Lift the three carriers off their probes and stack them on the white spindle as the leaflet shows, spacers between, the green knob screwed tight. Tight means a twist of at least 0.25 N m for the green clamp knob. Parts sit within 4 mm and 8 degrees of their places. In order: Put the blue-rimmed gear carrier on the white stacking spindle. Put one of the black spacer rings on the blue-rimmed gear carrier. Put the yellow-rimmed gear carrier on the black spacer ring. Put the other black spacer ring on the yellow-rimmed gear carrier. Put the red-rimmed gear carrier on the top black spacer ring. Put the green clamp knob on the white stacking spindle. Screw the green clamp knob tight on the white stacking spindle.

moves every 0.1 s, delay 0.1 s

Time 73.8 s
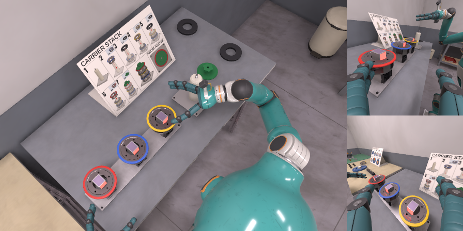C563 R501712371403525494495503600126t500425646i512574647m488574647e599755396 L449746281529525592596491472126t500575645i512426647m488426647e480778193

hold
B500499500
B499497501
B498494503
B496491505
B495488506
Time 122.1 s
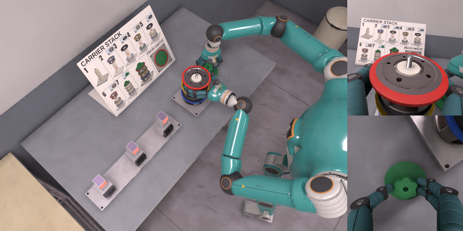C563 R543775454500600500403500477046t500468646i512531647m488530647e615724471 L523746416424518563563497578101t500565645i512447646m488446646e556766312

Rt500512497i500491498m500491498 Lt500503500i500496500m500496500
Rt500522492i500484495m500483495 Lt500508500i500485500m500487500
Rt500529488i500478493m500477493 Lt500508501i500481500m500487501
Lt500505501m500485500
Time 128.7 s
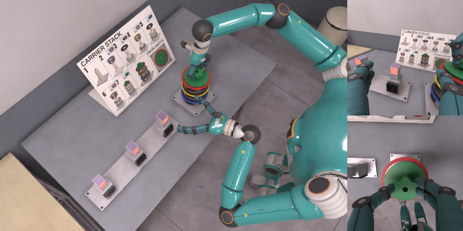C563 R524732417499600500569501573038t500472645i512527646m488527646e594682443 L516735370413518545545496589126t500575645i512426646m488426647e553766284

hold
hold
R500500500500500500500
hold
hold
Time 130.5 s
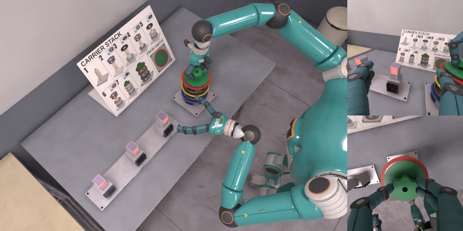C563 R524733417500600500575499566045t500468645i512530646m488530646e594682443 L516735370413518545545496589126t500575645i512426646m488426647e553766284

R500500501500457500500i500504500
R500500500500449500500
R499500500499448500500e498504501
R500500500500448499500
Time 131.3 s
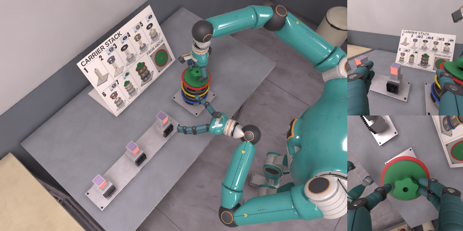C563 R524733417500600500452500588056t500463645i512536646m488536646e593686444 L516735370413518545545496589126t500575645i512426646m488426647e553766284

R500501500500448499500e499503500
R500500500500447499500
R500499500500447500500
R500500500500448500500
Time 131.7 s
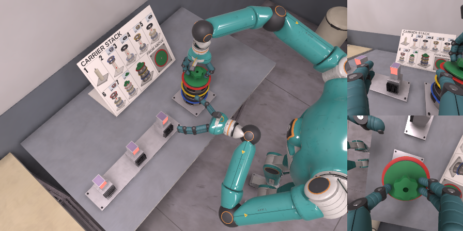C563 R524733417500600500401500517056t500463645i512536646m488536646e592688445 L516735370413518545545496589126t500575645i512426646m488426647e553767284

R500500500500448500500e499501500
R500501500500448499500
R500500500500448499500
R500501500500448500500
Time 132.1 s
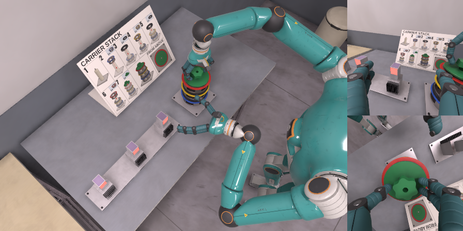C563 R524733417500600500414500450056t500463645i512536646m488536646e592689445 L516734370413518545545496589126t500575645i512426646m488426647e553766284

R499500500500448500500e500501500
R500500500501448500500
R500499499501448500500
R500500500500448499500
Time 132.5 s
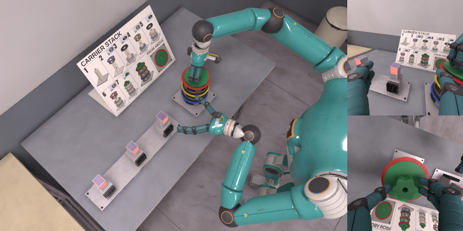C563 R524733417500600500476500403056t500463645i512536646m488536646e592691445 L516735370413518545545496589126t500575645i512426646m488426647e553767284

R500501501500448499500e500501500
R500500500500447500500
R500499500500447500500
R500501500500448499500
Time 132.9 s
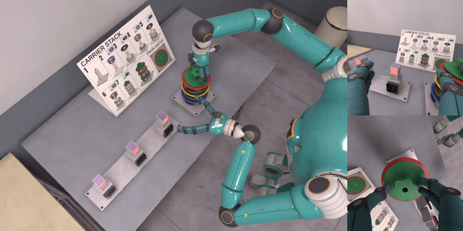C563 R524733417500600500561500421056t500463645i512536646m488536646e591692445 L516735370413518545545496589126t500575645i512426646m488426647e553766284

R499500500500448499500e500501499
R500500500500448500500
R500500500500452500500
R500500501501470500500
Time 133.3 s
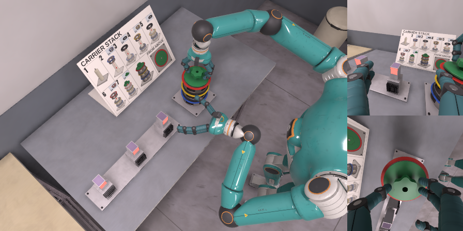C563 R524733416500600500598500479056t500463645i512536646m488536646e591693445 L516735370413518545545496589126t500575645i512426646m488426647e553766284

R500500500
R500500499500498500500
R500500500
hold
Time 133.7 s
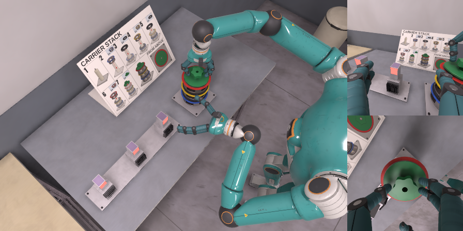C563 R524733417500600500600500506056t500463645i512536646m488536646e591694445 L516735370413518545545496589126t500575645i512426646m488426647e553766284

Rt500504500i500496500m500496500
Rt500512500i500488500m500488500
hold
Rt500506499i500495499m500495499
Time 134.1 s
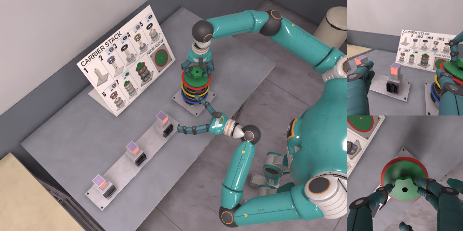C563 R524733417500600500600500506043t500469645i512528647m488528646e591694445 L516735370413518545545496589126t500575645i512426646m488426647e553766284

Rt500515495i500491497m500492497
Rt500526490i500483494m500484494
R501500500500504500500t500528489i500481494m500482494
R501499500500522500500t500530489i500478493m500479494
R501499500500542500500e500496499
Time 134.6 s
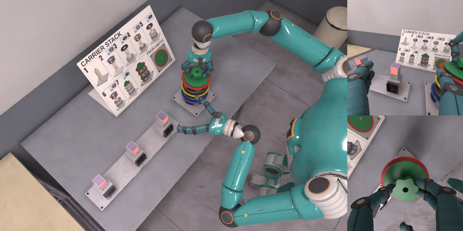C563 R524733417500600500600500503040t500470644i512527646m488527645e591694445 L516735370413518545545496589126t500575645i512426646m488426647e553766284

R501499500500551501500
R501499500500552501500
R501499500500552500500e502496500
R501499499500553500500
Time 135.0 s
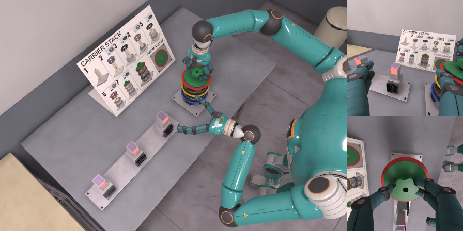C563 R524733417500600500579500438039t500471644i512527646m488526646e591693445 L516735370413518545545496589126t500575645i512426646m488426647e553766284

R501499499500553501500
R501499499500552501500e502496501
R501499499500552501500
R501499499500551500500
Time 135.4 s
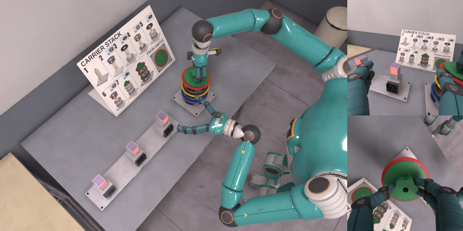C563 R524733417500600500510500401039t500471644i512527646m488526646e592691445 L516735371413518545545496589126t500575645i512426646m488426647e553767284

R500499499500552500500
R500500499500552500500e500495498
R500500499500552501500
R500500499500552501500
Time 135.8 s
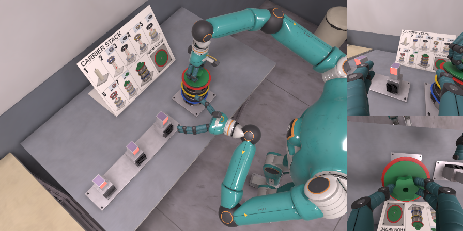C563 R524733417500600500429500430039t500471644i512527646m488527646e592690445 L516734371413518545545496589126t500575645i512426646m488426647e553766284

R500500499500552500500
R500500499500552500500e500494498
R500500499500551500500
R500500500500552500500
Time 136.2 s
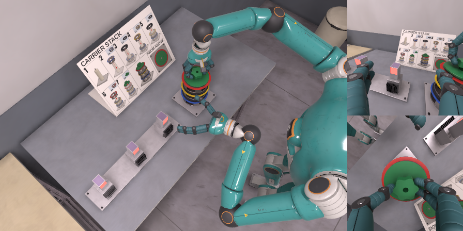C563 R524733417500600500400500492039t500471644i512527646m488527646e592689445 L516735371413518545545496589126t500575645i512426646m488426647e553767284

R499500500500552500500
R500500500500552501500e500494499
R500500500500552501500
R500500500500552500500
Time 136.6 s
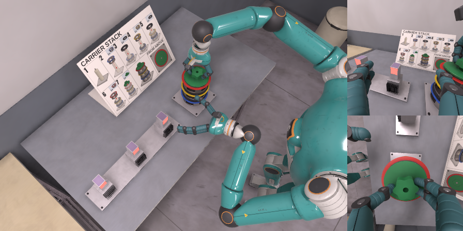C563 R524733416500600500424500565039t500471644i512527646m488527646e593687444 L516735370413518545545496589126t500575645i512426646m488426647e553767284

R500500501500552500500e501496499
R500500501500552500500
R500500501500552500500e502495499
R500500501500552500500
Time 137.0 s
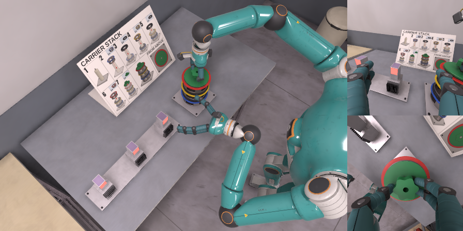C563 R524733416500600500493500600039t500471644i512527646m488527646e593686444 L516735370413518545545496589126t500575645i512426646m488426647e553766284

R501500501500552500500
R501500501500548500500e502493499
R501500501501530500500
hold
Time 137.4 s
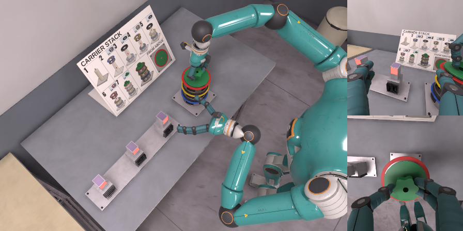C563 R524733416500600500564500577039t500471644i512527646m488527646e594683443 L516735370413518545545496589126t500575645i512426646m488426647e553766284

R502500501500502500500
hold
hold
R501500500500500500500
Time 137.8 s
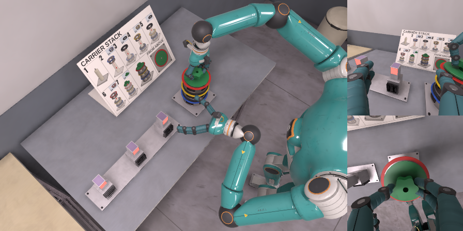C563 R524733416500600500572500569039t500471645i512527646m488527646e594683443 L516735370413518545545496589126t500575645i512426646m488426647e553766284

hold
hold
hold
R500500500500500500500
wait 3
Rt500528490i500479494
R501500500500501500500t500514497i500490498m500490498
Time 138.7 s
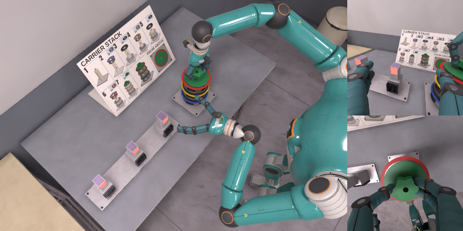C563 R524733416500600500572500569039t500471644i512527646m488527646e594683443 L516735370413518545545496589126t500575645i512426646m488426647e553766284

R502500500500502500500t500499500i500500501m500500501
R502500500500503500500t500499500i500501500m500502500
R501500500500503500500t500498500i500503500m500503500
R501500500500500500500t500498500i500504500m500504500
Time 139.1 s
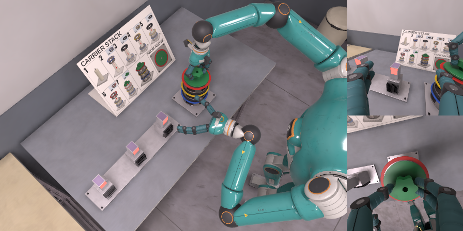C563 R524733417500600500575500567044t500468645i512528646m488528646e594682443 L516735370413518545545496589126t500575645i512426646m488426647e553766284

R500500500500495500500t500495500i500507500m500507500
R500500500500477500500t500494500
R500500500500458499500t500496500
R500501501500449499500t500499500e499505501
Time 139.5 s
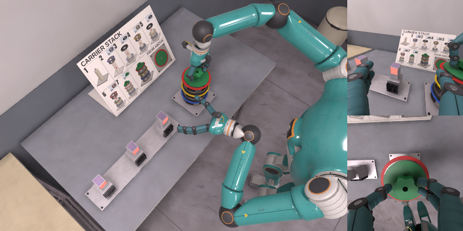C563 R524733417500600500548500588056t500462645i512535646m488535646e594684444 L516735370413518545545496589126t500575645i512426646m488426647e553766284

R500500500500448500500
R500500500500448500500m500501500
R500500500500448500500e499503501
R499500500500448500500
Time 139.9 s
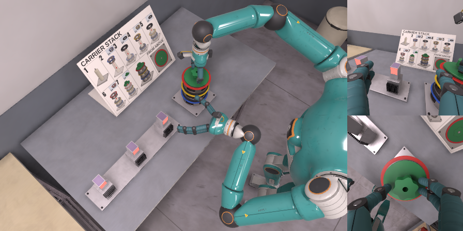C563 R524733417500600500480500598056t500463645i512536646m488535646e593686444 L516735370413518545545496589126t500575645i512426646m488426647e553766284

R500499500500448500500
R500500500500448499500
R500500500500449499500e499501499
R500500499500449500500
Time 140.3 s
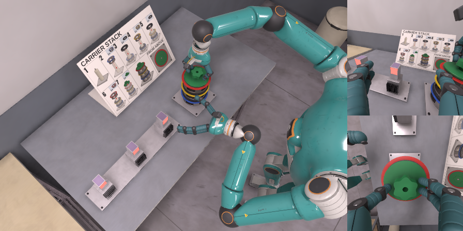C563 R524733417500600500416500555056t500463645i512536646m488536646e593688444 L516735370413518545545496589126t500575645i512426646m488426647e553766284

R500499500500448500500
R500500501500448499500
R500501500500448500500e498502500
R500501500500448500500
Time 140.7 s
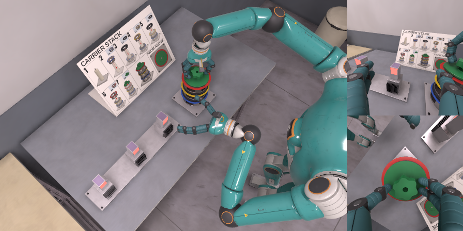C563 R524733417500600500402500479056t500463645i512536646m488536646e592689445 L516735370413518545545496589126t500575645i512426646m488426647e553766284

R500499500500448500500
R500500500500448499500
R500500500501448500500e498501499
R500500500501448500500
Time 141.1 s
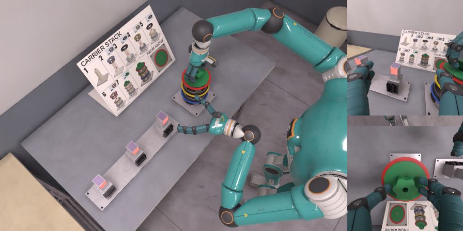C563 R524733417500600500447500415056t500463645i512536646m488536646e592691445 L516735370413518545545496589126t500575645i512426646m488426647e553766284

R500500500500448500500
R500501500500448499500e498502499
R500500500500448499500
R500499499500449500500
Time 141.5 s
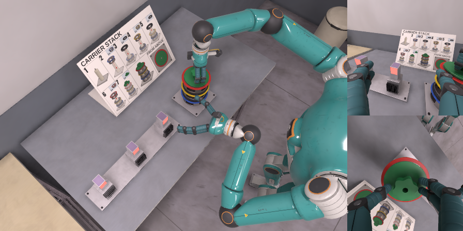C563 R524733417500600500524500403056t500463645i512536646m488536646e592692445 L516735370413518545545496589126t500575645i512426646m488426647e553766284

R500500500500449500500
R500500500500448500500e499501500
R500501500500448500500
R500500500501448500500
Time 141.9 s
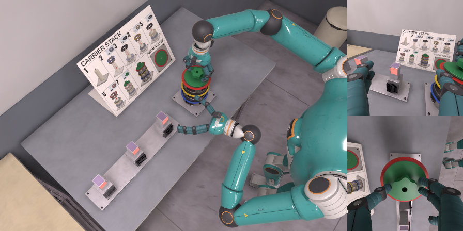C563 R524733417500600500586500448056t500463645i512536646m488536646e591693445 L516735370413518545545496589126t500575645i512426646m488426647e553766284

R500500500501452499500e499499498
R500500500500470499500
hold
hold
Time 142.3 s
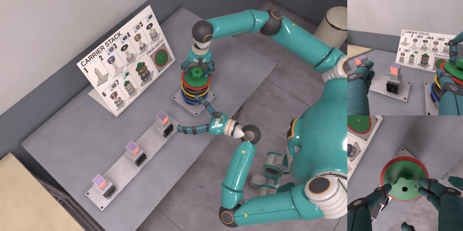C563 R524733416500600500600500502056t500463645i512536646m488536646e591693445 L516735370413518545545496589126t500575645i512426646m488426647e553766284

R500500500500500500500
R500500500
Rt500504500i500496500m500496500
Rt500512500i500488500m500488500
Ri500489500
Rt500507499i500495499m500495499
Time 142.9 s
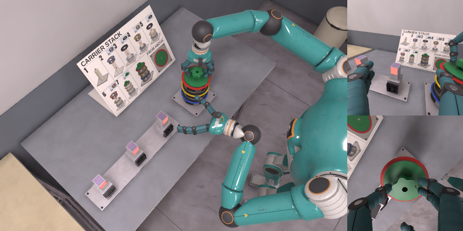C563 R524733417500600500600500502049t500466645i512532646m488532646e591693445 L516735370413518545545496589126t500575645i512426646m488426647e553766284

Rt500516495i500491497m500490497
Rt500527490i500482494m500481494
R500500500500504500500t500528489i500481494m500479494
R501499500500522500500t500530488i500478493m500477493
R501499501500541501500t500529489m500477493
